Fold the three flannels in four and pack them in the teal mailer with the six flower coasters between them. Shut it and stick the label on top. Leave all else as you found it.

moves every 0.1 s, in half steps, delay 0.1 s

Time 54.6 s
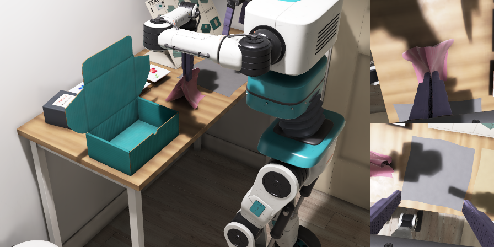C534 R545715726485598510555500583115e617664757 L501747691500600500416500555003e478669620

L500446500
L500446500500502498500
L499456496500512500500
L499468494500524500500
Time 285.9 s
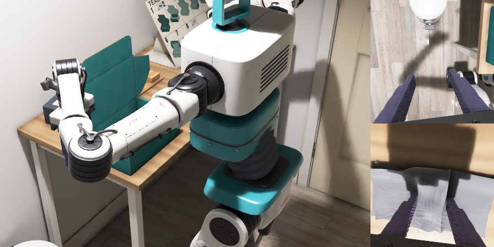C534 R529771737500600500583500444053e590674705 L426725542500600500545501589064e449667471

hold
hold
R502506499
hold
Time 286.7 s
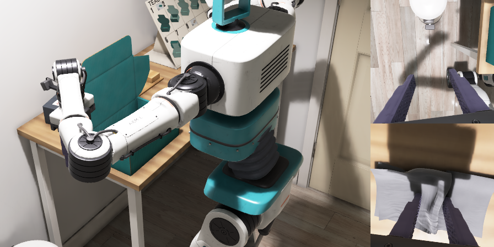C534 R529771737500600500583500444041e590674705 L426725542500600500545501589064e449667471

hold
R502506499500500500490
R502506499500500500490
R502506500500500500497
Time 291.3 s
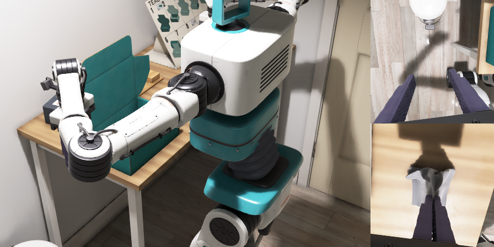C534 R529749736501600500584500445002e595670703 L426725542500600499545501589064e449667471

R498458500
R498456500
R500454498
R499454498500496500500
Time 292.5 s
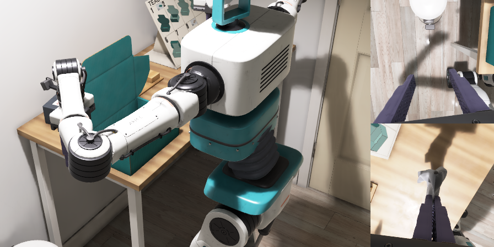C534 R523727724500600500597500475002e595668703 L426725542500600499545501589064e449667471

R478474460500470500500
R481474459499468498500
R477478456498468500500
R472482452500468500500e478490505
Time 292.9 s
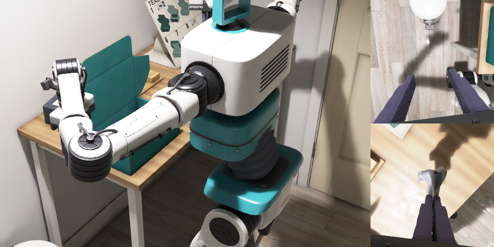C534 R518722715501600501600499499002e592667704 L426725542500600499545501589064e449667471

R469486446500468500500e473490508
R466490443498468500500e467488509
R464492440498468500500e463490510
R464490440500468500500e463494510
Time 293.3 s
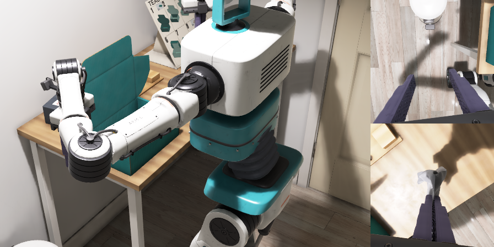C534 R511719703501600501597499523002e586665706 L426725542500600499545501589064e449667471

R464492440500468500500
R465492439498468500500
R465492439498466500500
R463490438498466501500
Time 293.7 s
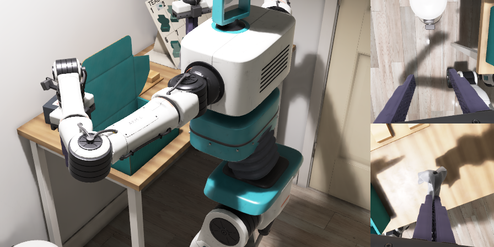C534 R503717688501600501587499549002e573663708 L426725542500600499545501589064e449667471

R463490438498466501500
R465492439500466500500
R464492440500468500500
R463492440500470500500
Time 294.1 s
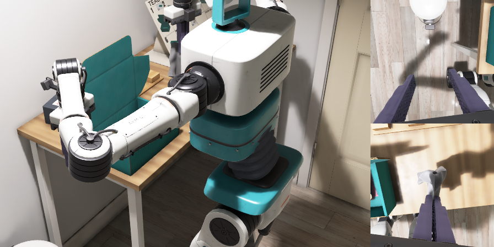C534 R496715676501600501574499568002e563662709 L426725542500600499545501589064e449667471

R461494440498480500500e436484491
R461498440498490501500
R460500442500494502500
R458502443
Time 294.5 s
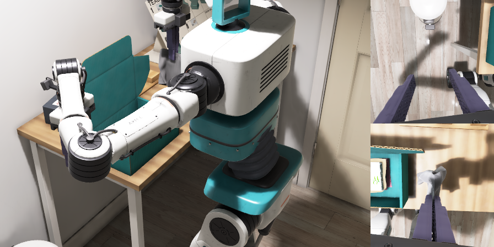C534 R486714661501600501564499577002e545659706 L426725542500600499545501589064e449667471

R460500443500496500500
R462500444
R461500446500496502500
R461500446500494502500
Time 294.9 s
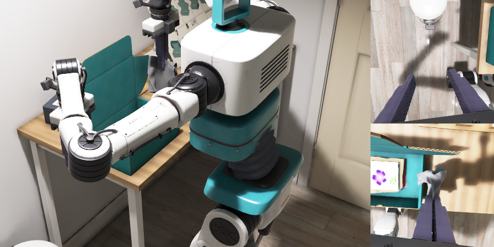C534 R478714649501600501562499579002e531658700 L426725542500600499545501589064e449667471

R461502446
R461502446498496500500
R463500446498496500500e451490464
R465500449500496502500
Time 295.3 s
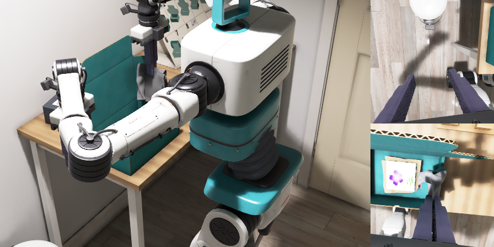C534 R469714637501600500559499581002e518656692 L426725542500600499545501589064e449667471

R465500449500496502500
R466500451500496500500
R466500453500496500500
R466500453500496502500
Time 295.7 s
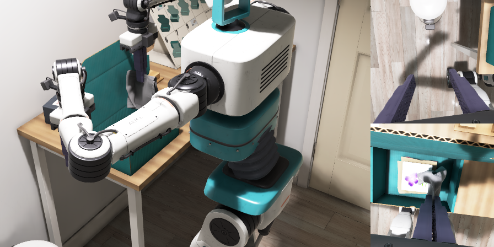C534 R462714626501600501557499582002e509655683 L426725542500600499545501589064e449668471

R470502454500496502500
R471504456
R470510460500498502500
R470516462
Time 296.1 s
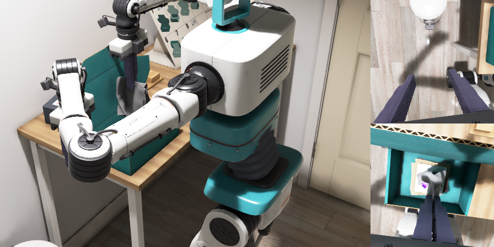C534 R455715617501600501555499584002e502656674 L426725542500600499545501589064e449668471

R471516465
R473516467
R475514467
R478516470
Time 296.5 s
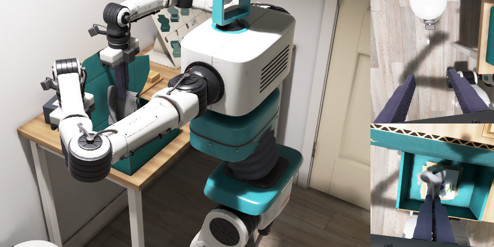C534 R449719609501600501555499584002e497657666 L426725542500600499545501589064e449668471

R486524480
R494532490
R497532497
R497530497
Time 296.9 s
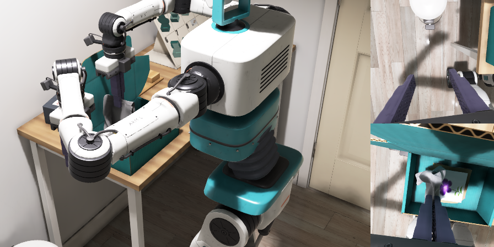C534 R447724606500600501555499584002e495659664 L426725542500600499545501589064e449668471

R497528495
R499524498
R499514498
hold
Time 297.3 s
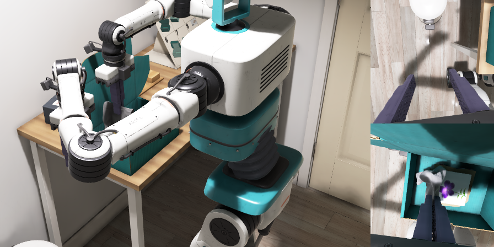C534 R447730606500600501555499584002e495663663 L426725542500600500545501589064e449668471

R500500500
hold
hold
hold
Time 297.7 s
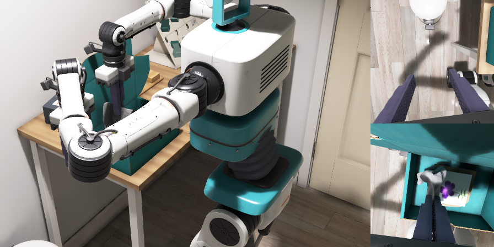C534 R446730606500600500555500584002e495663663 L426725542500600499545501589064e449668471

hold
hold
hold
hold
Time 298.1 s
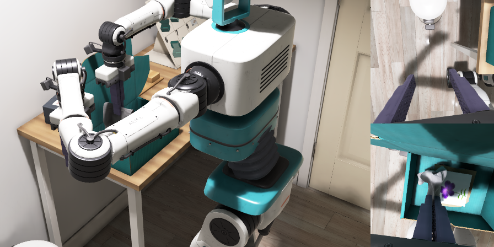C534 R446730606500600500555500584002e495663663 L426725542500600499545501589064e449668471

hold
hold
hold
hold
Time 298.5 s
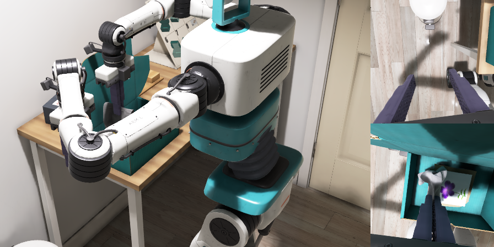C534 R446730606500600500555500584002e495663663 L426725542500600499545501589064e449668471

hold
R497504497
R496510493
R494514490
